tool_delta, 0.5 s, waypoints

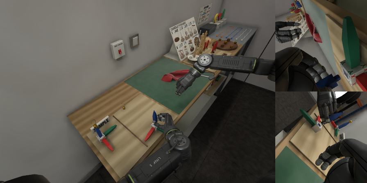R 213 515 542, -23 97 12, -77 -10 -62, 32, tips 12 17 105, 20 62 106, 6 62 105, -8 34 56, -18 33 50. L 53 529 369, -72 39 58, -62 0 -78, 11, tips 12 -25 104, 20 -49 105, 5 -49 105, -8 -35 47, -18 -35 43. Camera 1460, -5 67 74, 100 7 0

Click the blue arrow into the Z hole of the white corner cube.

R500500500500499499501t500500500i500500500m500500500r500500499l499500500 L504499502500496501489t501484495i499508498m500508497r500499500l500500500
